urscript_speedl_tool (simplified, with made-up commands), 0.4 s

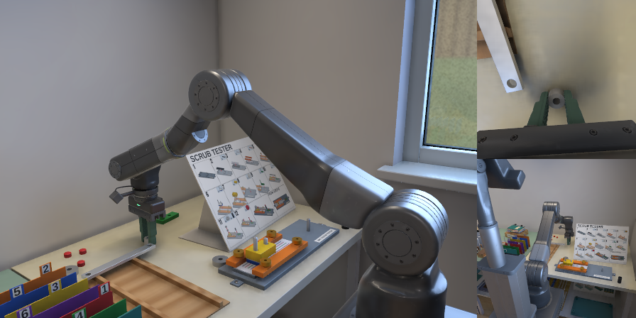R -257 493 1090, 0 100 0, -73 0 69, 23. Base. Camera 508, 0 24 97, 100 1 0

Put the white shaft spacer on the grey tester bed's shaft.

speedl(in_tool([-0.006, -0.080, -0.113, 0.00, 0.00, -0.02]), a=5)
rq_move(254)
set_base([0.000, 0.000, 0.000])
